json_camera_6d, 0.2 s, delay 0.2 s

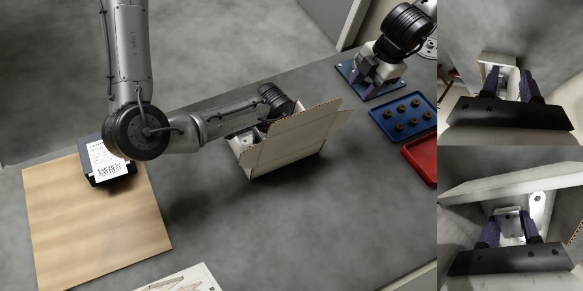R 122 2 971, 0 56 83, -42 -75 51, 43. L 349 -142 883, -18 57 80, 42 78 -47, 40. Base. Camera 866, 2 -52 -85
{"right": {"position": [0.122, 0.002, 0.971], "rotation": [-0.907, 0.352, -0.230, -0.420, -0.753, 0.507], "gripper": 0.043}, "left": {"position": [0.349, -0.142, 0.883], "rotation": [0.890, -0.249, 0.382, 0.418, 0.780, -0.466], "gripper": 0.040}, "base": [0.000, 0.000, 0.000]}

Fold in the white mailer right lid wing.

{"right": {"position": [0.087, -0.026, 0.911], "rotation": [-0.905, 0.397, -0.153, -0.417, -0.761, 0.497], "gripper": 0.013}, "left": {"position": [0.338, -0.148, 0.836], "rotation": [0.890, -0.248, 0.383, 0.418, 0.781, -0.465], "gripper": 0.040}, "base": [0.000, 0.000, 0.000]}
